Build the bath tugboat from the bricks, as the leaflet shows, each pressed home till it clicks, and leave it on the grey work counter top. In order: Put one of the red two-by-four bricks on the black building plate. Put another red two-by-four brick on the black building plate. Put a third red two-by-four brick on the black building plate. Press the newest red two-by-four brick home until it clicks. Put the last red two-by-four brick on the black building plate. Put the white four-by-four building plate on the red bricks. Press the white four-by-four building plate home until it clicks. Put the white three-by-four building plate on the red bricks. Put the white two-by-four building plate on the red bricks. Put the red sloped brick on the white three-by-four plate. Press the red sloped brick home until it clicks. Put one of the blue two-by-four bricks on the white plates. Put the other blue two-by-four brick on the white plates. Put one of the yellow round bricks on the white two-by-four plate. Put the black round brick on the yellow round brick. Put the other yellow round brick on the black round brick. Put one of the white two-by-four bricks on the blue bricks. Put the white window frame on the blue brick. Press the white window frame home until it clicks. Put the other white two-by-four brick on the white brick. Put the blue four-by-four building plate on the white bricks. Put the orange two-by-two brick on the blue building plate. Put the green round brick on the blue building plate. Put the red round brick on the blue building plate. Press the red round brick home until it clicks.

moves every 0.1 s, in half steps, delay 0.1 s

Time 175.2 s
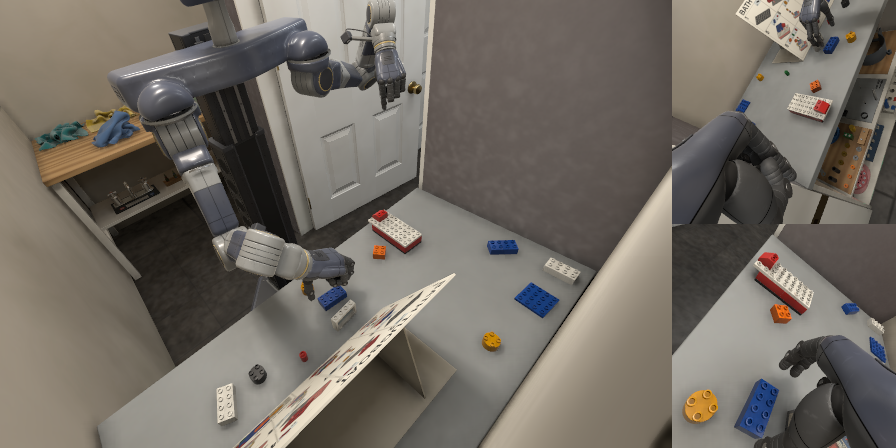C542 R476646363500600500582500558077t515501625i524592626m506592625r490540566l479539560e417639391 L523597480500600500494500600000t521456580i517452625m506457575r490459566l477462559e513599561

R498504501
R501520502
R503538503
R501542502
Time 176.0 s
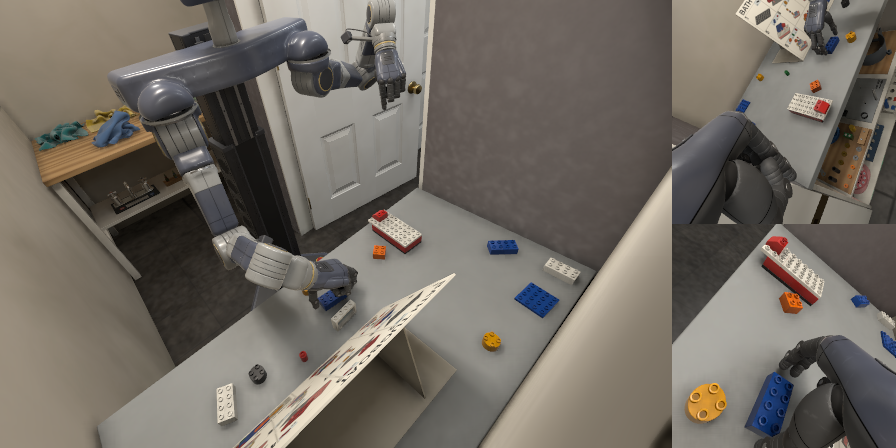C542 R477656363500600500582500558077t515501625i524592626m506592625r490540566l479539560e415641394 L523597480500600500494500600000t521456580i517452625m506457575r490459566l477462559e513599561

hold
hold
Rt500502500i500496500m500496500
Rt500503500m500495500
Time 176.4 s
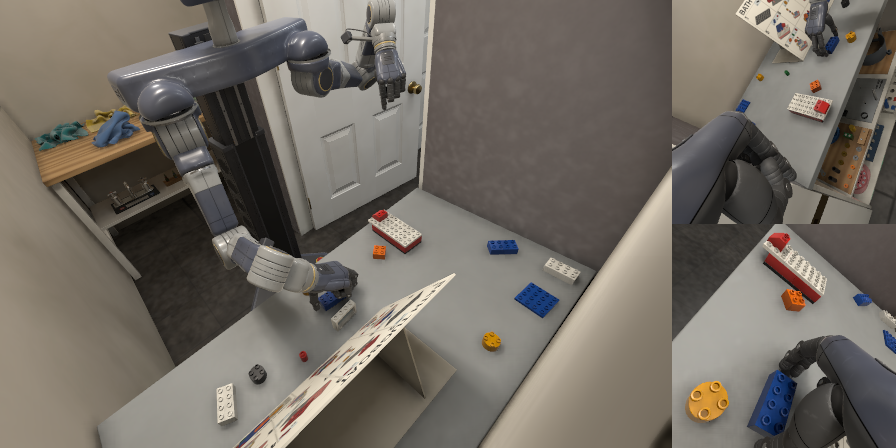C542 R477657363500600500581500558077t515501625i524592626m506592625r490540566l479539560e415642395 L523597480500600500494500600000t521456580i517452625m506457575r490459566l477462559e513599561

Ri500496500m500495500
Rt500503500i500495500m501495500
Rt500503500m501495500
Ri500495500m500495500
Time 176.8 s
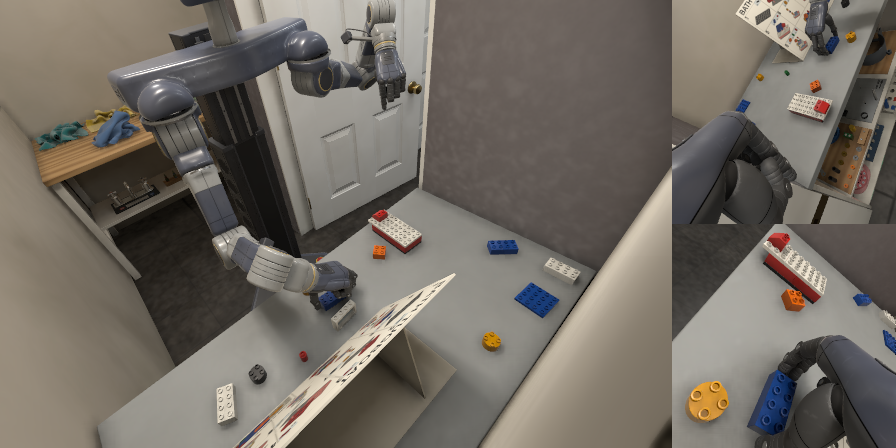C542 R477657363500600500581500558067t515504625i524586625m506586625r490540566l479539560e415642395 L523597480500600500494500600000t521456580i517452625m506457575r490459566l477462559e513599561

Rt500503500i500495500m500495500
Ri500495500m500495500
Rt500498500i500495500m500501500
Rt500508500i500497500m500497499
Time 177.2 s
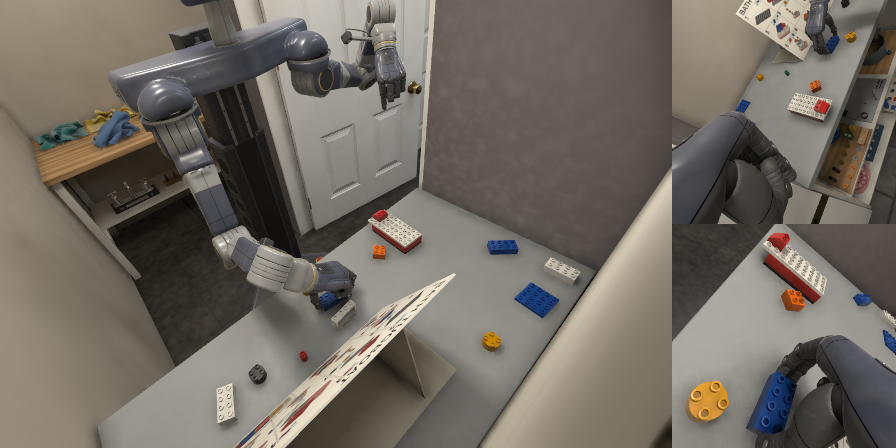C542 R477657363500600500581500558061t515505625i524581626m507581625r490540566l479539560e415642395 L523597480500600500494500600000t521456580i517452625m506457575r490459566l477462559e513599561

Rt501525498i499491499m499490498r500500497l500500498
Rt503541492i499483497m499482495
Rt503542491i498480496m499480494r500500497l501500497
Rt503543490i498477496m500478494r500500497
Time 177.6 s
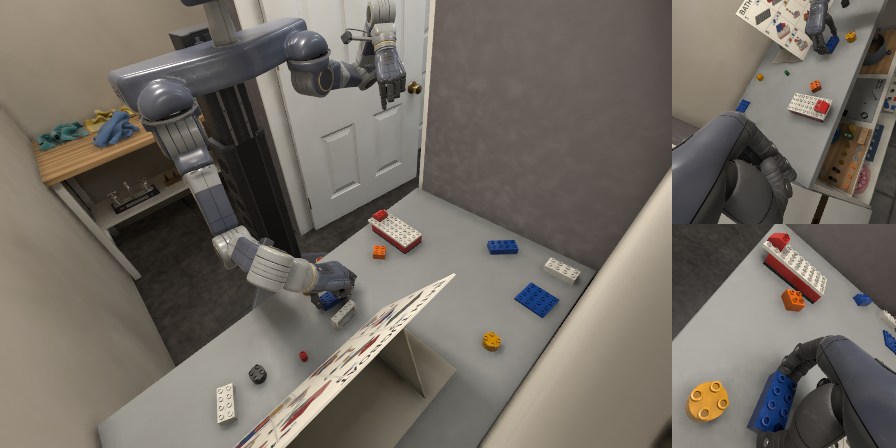C542 R477657363500600500581500558057t515508625i523581625m506580625r490540563l479539557e415642395 L523597480500600500494500600000t521456580i517452625m506457575r490459566l477462559e513599561

Rr500500497l501501497
Rr500500497
Rr500500497l500500498
R498496501l500500498
R498480501r500501497l500500498
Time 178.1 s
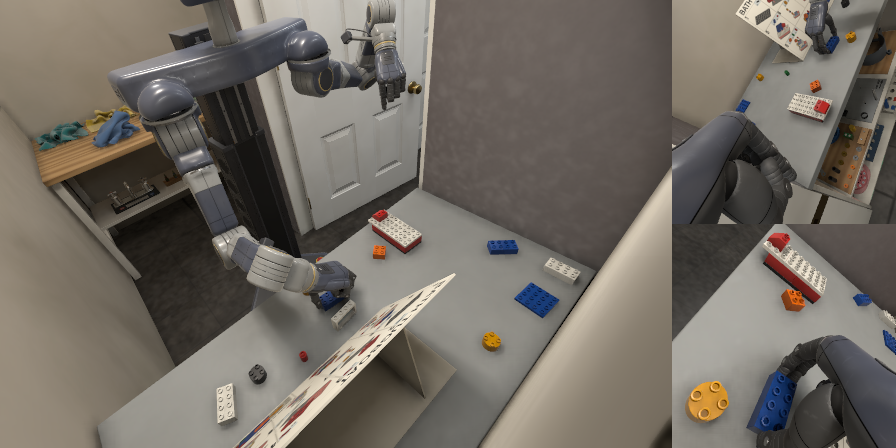C542 R477657363500600500582500558057t515508625i524580626m507580625r490540559l479540554e415642395 L523597480500600500494500600000t521456580i517452625m506457575r490459566l477462559e513599561

R503460507
R515450528l500501498
R532450548
R542458563500498500500r499501499
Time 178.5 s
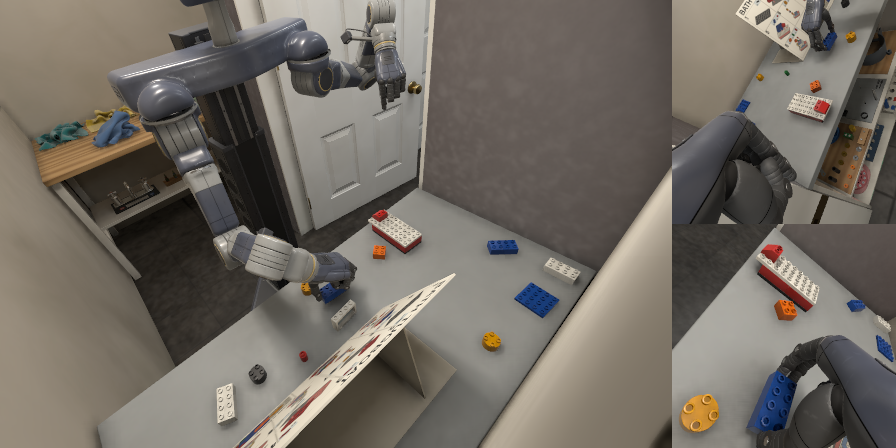C542 R480649367500600500582500558057t515508625i524580626m507580625r490541557l478541552e418640394 L523597480500600500494500600000t521456580i517452625m506457575r490459566l477462559e513599561

R550466573
R552474576
R552480576499498498500
R552484576
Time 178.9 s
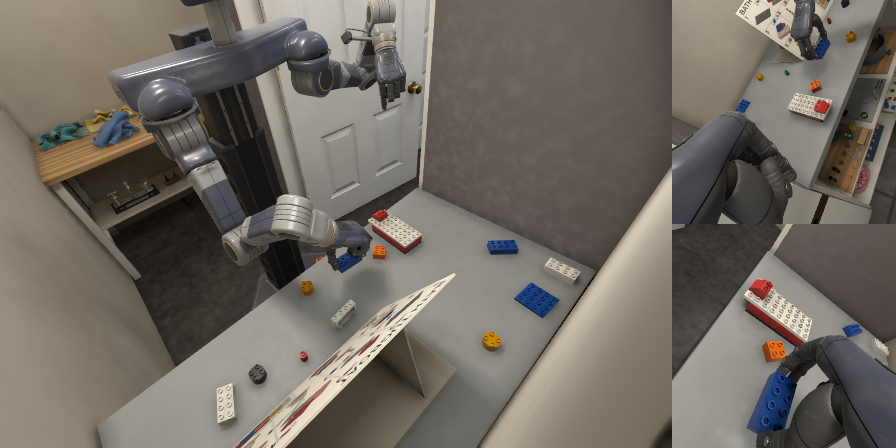C542 R491642383500600500581500559057t515508625i524580626m507580625r490542556l478541551e425639397 L523597480500600500494500600000t521456580i517452625m506457575r490459566l477462559e513599561

R552486578
R552490578502498499500
R552492578
R552496578
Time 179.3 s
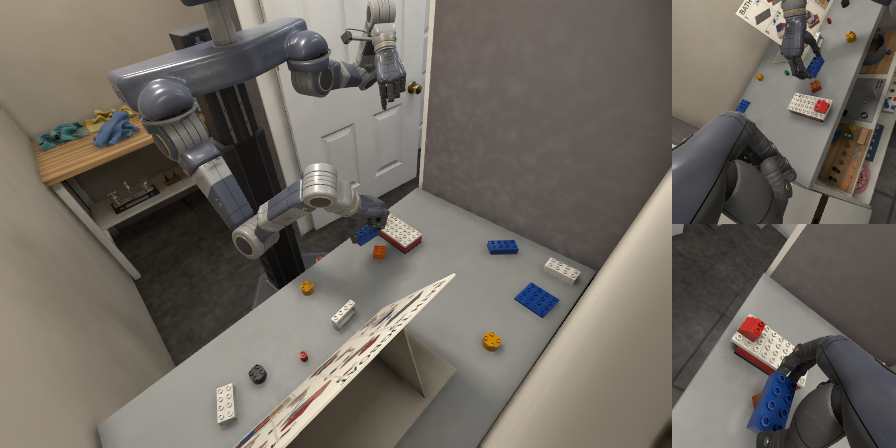C542 R502639398500600500580500560057t515508625i524580626m507580625r490542556l478541551e430638400 L523597481500600500494500600000t521456580i517452625m506457575r490459566l477462559e513599561

R551500575
R544504562499498498500
R532510550
R515508528
